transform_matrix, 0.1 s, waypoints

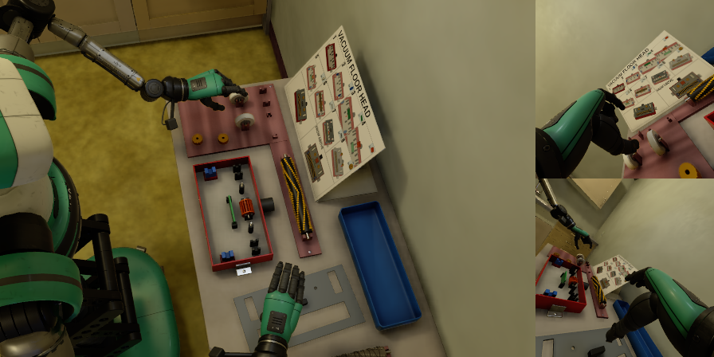R 481 -224 950, 32 56 -77, 36 67 64, 96, tips 15 -12 123, 21 106 124, 4 106 125, -13 107 122, -28 104 102. L 519 327 900, 63 3 -78, -78 7 -63, 43, tips 15 -7 124, 15 -87 125, 6 -43 74, -10 -41 66, -22 -40 59. Base. Camera 295 -560 2171, 17 44 -88, 96 -27 5
right matrix: -0.877 0.363 0.317 0.481 0.481 0.675 0.559 -0.224 -0.011 0.643 -0.766 0.950; gripper: 0.096; thumb: 0.015 -0.012 0.123; index: 0.021 0.106 0.124; middle: 0.004 0.106 0.125; ring: -0.013 0.107 0.122; little: -0.028 0.104 0.102
left matrix: -0.034 -0.776 0.630 0.519 -0.997 0.067 0.028 0.327 -0.064 -0.628 -0.776 0.900; gripper: 0.043; thumb: 0.015 -0.007 0.124; index: 0.015 -0.087 0.125; middle: 0.006 -0.043 0.074; ring: -0.010 -0.041 0.066; little: -0.022 -0.040 0.059
base: 0.000 0.000 0.000

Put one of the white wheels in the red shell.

right matrix: -0.874 0.366 0.319 0.481 0.486 0.676 0.554 -0.224 -0.013 0.640 -0.769 0.950
left matrix: -0.030 -0.789 0.614 0.526 -0.999 0.043 0.006 0.392 -0.031 -0.613 -0.789 0.889; thumb: 0.015 -0.006 0.124; ring: -0.010 -0.041 0.065; little: -0.021 -0.040 0.058
